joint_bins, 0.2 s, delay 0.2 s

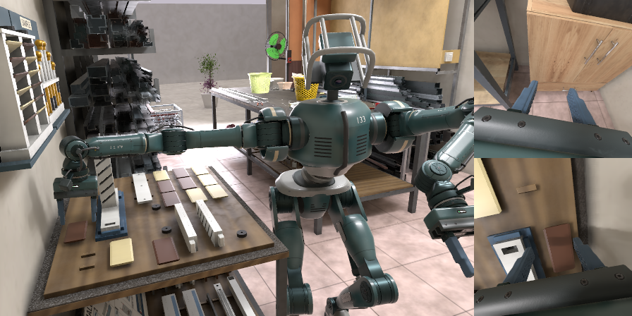R joints 106 94 -93 39 -103 92 -70, 205 -817 83, 3 -9 -99, 25 -96 10, 71. L joints 110 15 -121 87 -131 54 -85, 661 55 129, 83 -1 -56, -1 -100 0, 54. Torso joints 182. Base. Camera 1157 -454 532, -95 10 -30, 12 99 -3

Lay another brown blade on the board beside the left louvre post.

113 124 116 119 153 115 124 163 128 128 128 128 128 128 128 125 128 128 128 128
